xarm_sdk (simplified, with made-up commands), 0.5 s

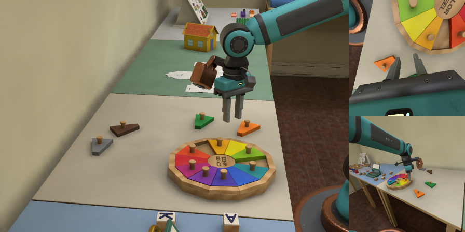R 461 196 93, 0 0 -100, 51 86 0, 34. Camera 117 1372 632, 37 -83 -41, -91 -41 0
arm.set_servo_cartesian([461.0, 196.3, 92.7, 179.9, -0.2, 149.6])
arm.set_gripper_position(262)

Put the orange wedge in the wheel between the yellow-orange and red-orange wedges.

arm.set_servo_cartesian([445.2, 85.2, 63.3, 180.1, -0.2, 148.1])
